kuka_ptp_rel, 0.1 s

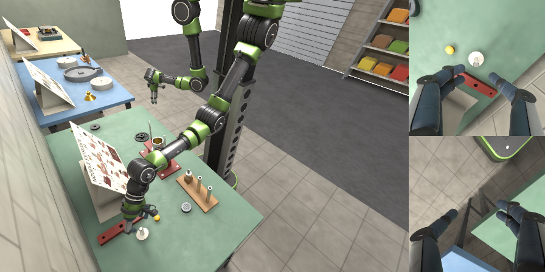R joints 61 -20 111 -38 -77 -107, 156 -491 78, 0 0 -100, 64 77 0, 70, tips 0 -44 146, 12 43 147, -12 43 147. L joints 6 31 57 -19 -51 -150, 706 312 121, 0 0 -100, 88 48 0, 42, tips 0 30 146, 12 -29 146, -12 -29 146. Torso joints 717. Base. Camera 787 679 856, -55 -52 -65, -74 67 9

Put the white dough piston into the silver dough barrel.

R: GRIP(70.1)
L: PTP_REL {A1 0.00, A2 0.42, A3 -2.44, A4 -0.54, A5 1.90, A6 0.85}
L: GRIP(38.0)
L: SET_thumb({thumb_x 0.0, thumb_y -3.9, thumb_z -0.1})
L: SET_index({index_x 0.0, index_y 3.3, index_z -0.1})
L: SET_middle({middle_x 0.0, middle_y 3.3, middle_z -0.1})
